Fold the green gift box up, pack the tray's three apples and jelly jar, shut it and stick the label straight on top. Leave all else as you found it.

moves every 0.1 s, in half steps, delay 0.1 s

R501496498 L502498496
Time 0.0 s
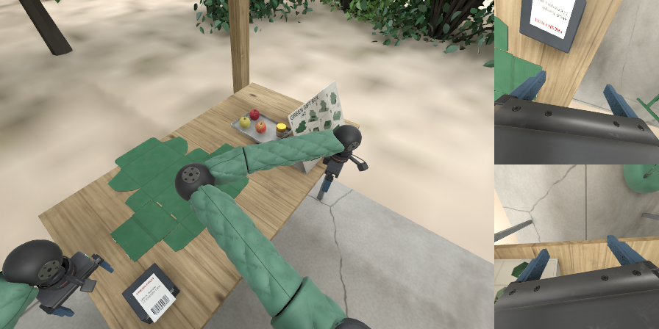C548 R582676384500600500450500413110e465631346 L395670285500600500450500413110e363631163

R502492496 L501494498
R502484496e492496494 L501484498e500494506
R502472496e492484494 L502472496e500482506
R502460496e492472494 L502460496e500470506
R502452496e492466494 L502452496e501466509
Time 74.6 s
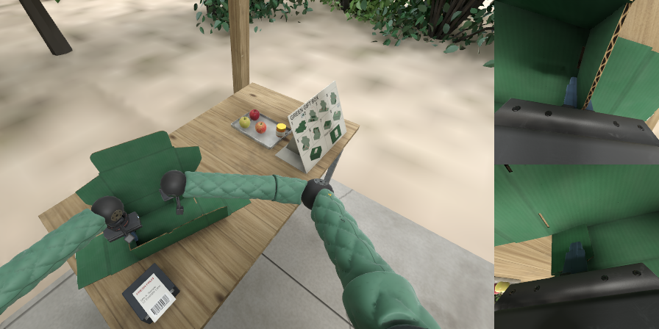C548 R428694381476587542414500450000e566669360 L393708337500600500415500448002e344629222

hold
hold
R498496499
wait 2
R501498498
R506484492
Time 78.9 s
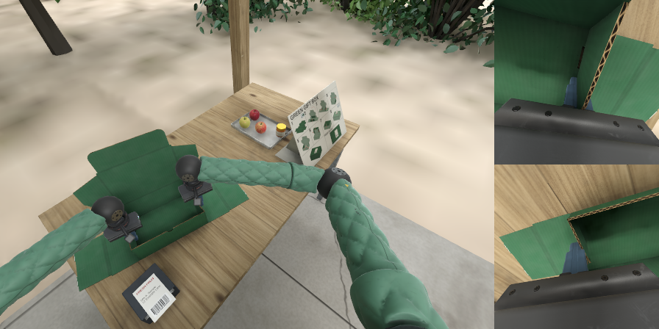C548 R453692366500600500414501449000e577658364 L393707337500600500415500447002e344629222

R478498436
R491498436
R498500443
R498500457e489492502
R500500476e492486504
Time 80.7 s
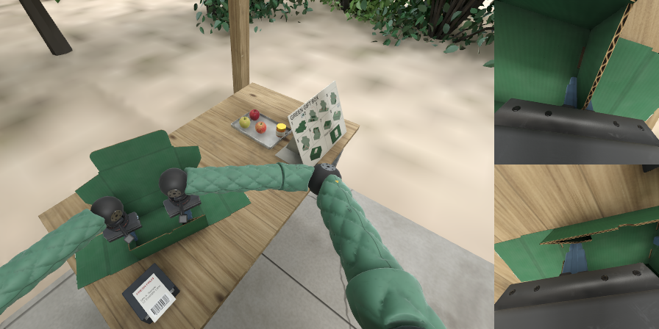C548 R447686350500600501414500449000e569653366 L392707337500600500415500448002e344629222

R555450565486500524500
R577488575482500529500 L504508498500500500500
R588504577480502532500 L504506498502500497500
R589504578479500534500 L502506497505500493500
R585502578482500534500 L502506497507500490500
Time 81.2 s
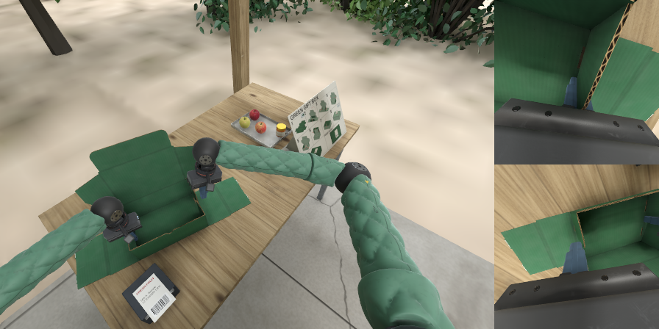C548 R459676365481598489416478450000e597652363 L392707337500600500415500448002e343629221

R582502575482500534500e604504462 L501506496506498487500
R584502575480500532500e592502461 L501506496506498487500e498516492
R584502575480500532500e577504463 L501506496505500489500
R583514574481500531500
R579532572484500530500
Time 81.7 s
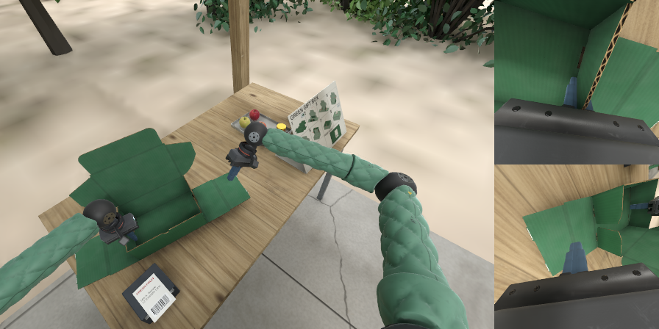C548 R485678388450581470430441459000e627652352 L392707337509599505415510448002e342631217

R557564551487500523500
R537592530491500513500
R518594512e489552485
R506572502
R499540497
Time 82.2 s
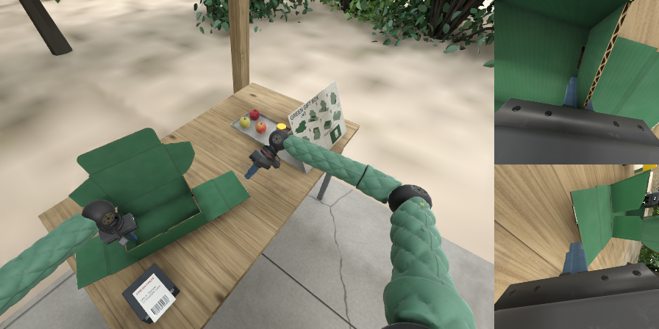C548 R500696401436567462442426466000e635659344 L392707337509599506415511448002e342631217

R499510497
L504506498
hold
R499498497
R491508492
R480516484
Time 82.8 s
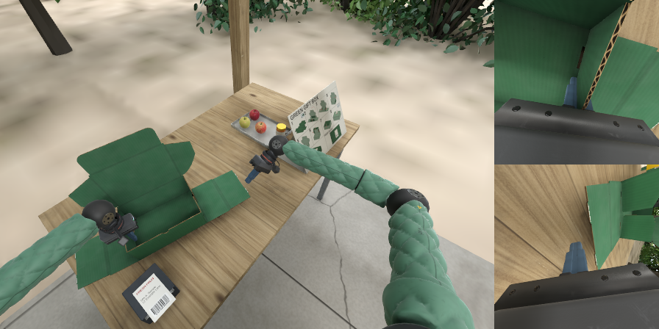C548 R500702401437567462442426466000e635662344 L392707337509599506415511448002e342631217

R470516477
R465510473502502501500
R467504475
R475496483500500500510
R482482490500500500506 L504506498499500502500
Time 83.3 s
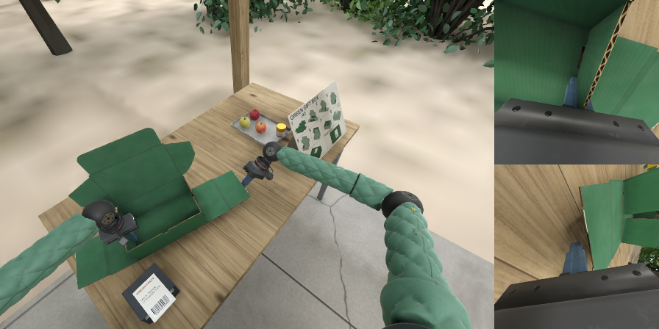C548 R493706396436567463442426466000e632665344 L392707337509599505415511448002e342631217

R490468493500500500536 L504506498495500507500
R493454493 L504508498493500510500
R491446492500500500540 L504508498492498512500
R484444489500500500540 L502508497494498508500
R477448484500500500540
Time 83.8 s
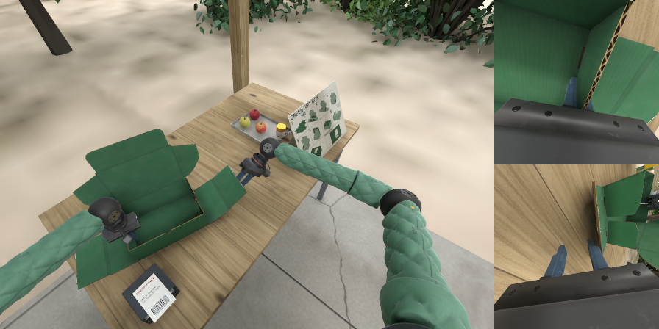C548 R489697394436567463442426466047e630664345 L393707337502600501415502448002e343629221

R469452478500500500540e474496516
R463460477499500502523e469500517
R456466472499500504500
R453474470498500506500
R453480470495500507500
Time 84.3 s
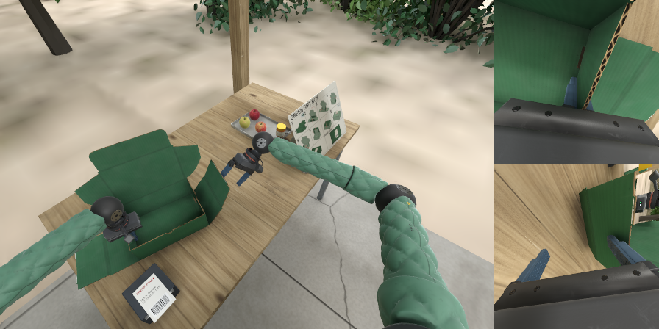C548 R481687390436567462442425467110e626662348 L393707337500600500415501448002e343629222

R451484469495500507500
R448490467494500508500
R448492467496500509500
R449496468496500509500
R449498468496500509497
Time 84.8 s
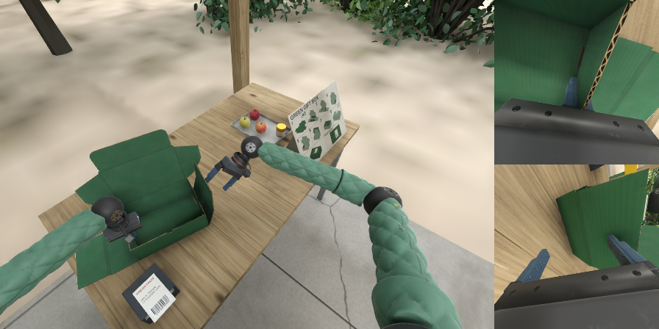C548 R467683381431560459448420470110e618668350 L393707337500600500415500448002e343629222

R448500467495500507500e455526505
R450502470495500507489e458524505
R452504472497500508500e457526502
R459508474498500506495
R465514476502500497500
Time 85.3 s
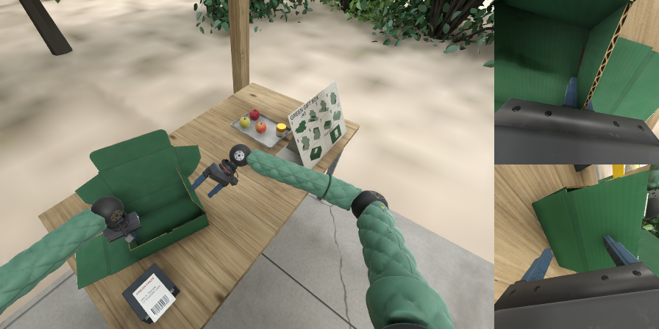C548 R453684374426552457455415474097e610674350 L393707337500600500415500448002e344629222

R472520481506500487493
R477524484512500479500
R486530488518500471486
R493526493521500466500
R499520497523500463490
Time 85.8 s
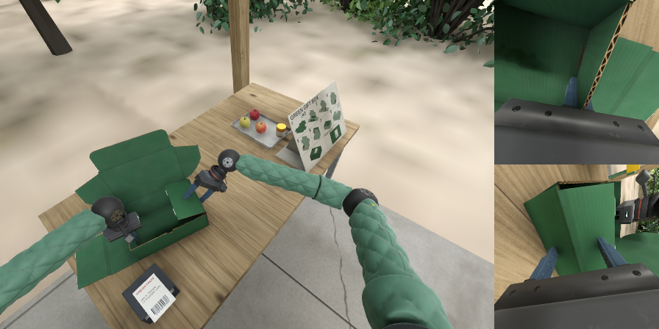C548 R446690369434564461445423468072e602672353 L393707337500600500415500448002e344629222

R503516499522498461485
R504514501520498463490
R506514502521500466486
R509510501521500466482
R509506501519500469500
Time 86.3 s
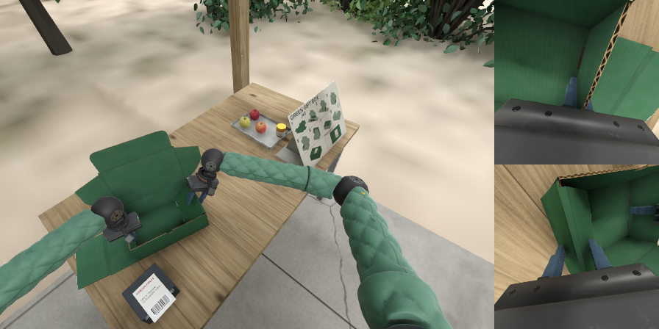C548 R447694370456586474426449456045e593663360 L393707337500600500415500448002e344629222

R504502501513500477500
R504502501507500486500
hold
hold
R499504497505500493512
